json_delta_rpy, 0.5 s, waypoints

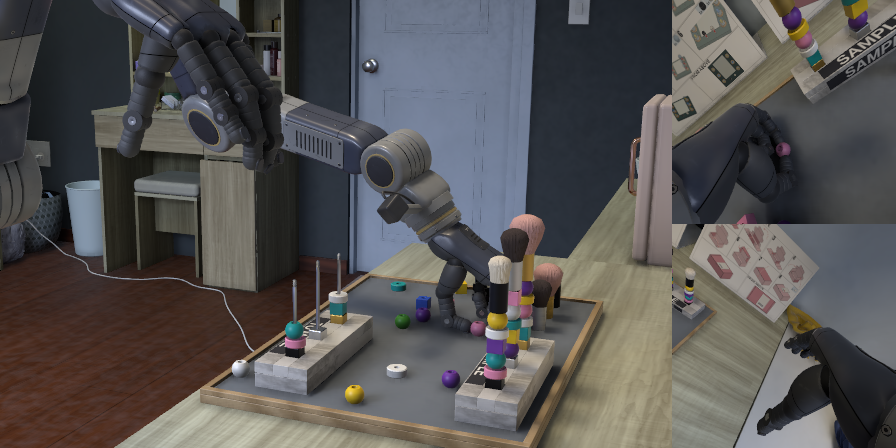R 460 -244 1098, 0 0 -100, 100 0 0, 96, tips 15 -12 123, 21 106 124, 4 106 125, -13 107 122, -28 104 102. L 562 236 808, 0 0 -100, -100 -3 0, 6, tips 18 -32 105, 18 -63 107, 6 -43 72, -10 -40 64, -21 -39 58. Base. Camera 822 -856 1198, -37 90 -22, 92 38 1

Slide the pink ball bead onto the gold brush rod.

{"right": {"position": {"x": -0.2, "y": 0.1, "z": 0.2}}, "left": {"position": {"x": -24.3, "y": -15.9, "z": 51.2}, "grip": 0.03, "thumb": {"thumb_x": 0.4, "thumb_y": -2.6, "thumb_z": -0.9}, "index": {"index_x": 0.8, "index_y": 2.6, "index_z": -1.3}, "middle": {"middle_x": -0.1, "middle_y": 0.0, "middle_z": -5.7}, "ring": {"ring_x": 0.1, "ring_y": -0.9, "ring_z": -3.5}, "little": {"little_x": 0.1, "little_y": -1.0, "little_z": -2.7}}, "base": {"forward": -0.1, "left": 0.0, "turn_left": 0.0}}
